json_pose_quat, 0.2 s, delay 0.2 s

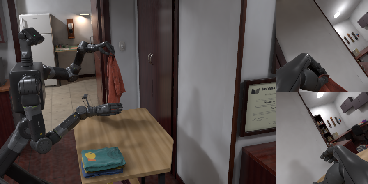R 510 -91 201, 87 45 -21, 50 -79 36, 68, tips 15 5 124, 21 88 126, 4 88 125, -12 89 122, -27 89 109. L 540 134 506, 68 -40 -61, -58 21 -79, 0, tips 18 -39 124, 22 -52 126, 4 -48 124, -12 -47 122, -28 -49 110. Base. Camera 208 -1812 834, 24 92 -30, 97 -26 -3
{"right": {"position": [0.510, -0.091, 0.201], "rotation": [0.033, -0.707, -0.324, -0.627], "gripper": 0.068, "thumb": [0.015, 0.005, 0.124], "index": [0.021, 0.088, 0.126], "middle": [0.004, 0.088, 0.125], "ring": [-0.012, 0.089, 0.122], "little": [-0.027, 0.089, 0.109]}, "left": {"position": [0.540, 0.134, 0.506], "rotation": [0.197, -0.489, 0.753, -0.394], "gripper": 0.000, "thumb": [0.018, -0.039, 0.124], "index": [0.022, -0.052, 0.126], "middle": [0.004, -0.048, 0.124], "ring": [-0.012, -0.047, 0.122], "little": [-0.028, -0.049, 0.110]}, "base": [0.000, 0.000, 0.000]}

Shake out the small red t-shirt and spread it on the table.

{"right": {"thumb": [0.015, 0.006, 0.124], "index": [0.021, 0.087, 0.126], "little": [-0.027, 0.091, 0.109]}, "left": {"position": [0.539, 0.133, 0.506], "thumb": [0.021, -0.077, 0.102], "index": [0.018, -0.026, 0.113], "middle": [0.005, -0.040, 0.119]}}
